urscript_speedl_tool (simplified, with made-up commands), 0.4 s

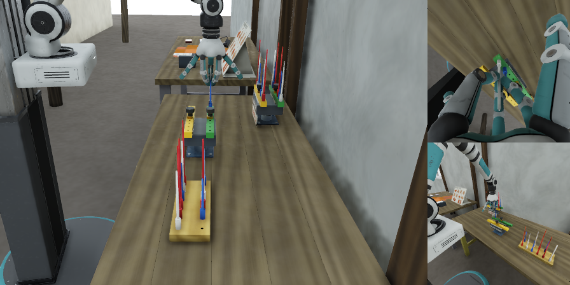R -6 342 1261, 0 100 0, 0 0 -100, 5, tips 0 -10 146, 106 -34 135, 7 9 147, -6 9 147, -103 -33 138. Base. Camera 561, 1 42 91, 100 -2 0

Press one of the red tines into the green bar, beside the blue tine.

speedl(in_tool([-0.002, 0.012, -0.219, 0.00, 0.00, 0.00]), a=5)
rq_move(225)
set_thumb([0.000, -0.014, 0.002])
set_index([0.011, -0.004, -0.010])
set_middle([0.008, 0.014, 0.000])
set_ring([-0.009, 0.010, 0.000])
set_little([-0.010, -0.005, -0.010])
set_base([0.000, 0.000, 0.000])
